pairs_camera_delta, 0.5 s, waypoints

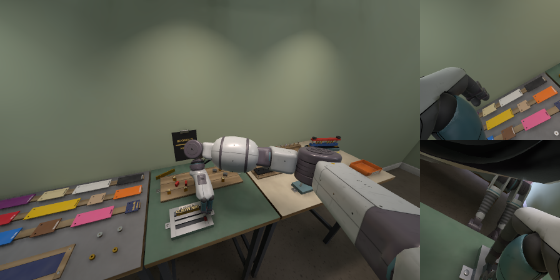R -16 290 602, 2 90 43, 19 42 -89, 4, tips 21 41 154, 24 75 155, 9 54 89. L -508 16 216, 0 88 48, 35 45 -82, 119, tips 22 14 152, 30 -130 154, 6 -130 154. Camera 596, 0 -88 -48

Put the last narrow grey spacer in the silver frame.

R: position x=+0 y=+9 z=+6 rotation rx=+0.0 ry=+0.2 rz=-0.2 grip=-4 thumb thumb_x=+0 thumb_y=+2 thumb_z=-1 index index_x=+0 index_y=-2 index_z=-1 middle middle_x=+0 middle_y=+0 middle_z=+0 | L: position x=+0 y=+0 z=+0
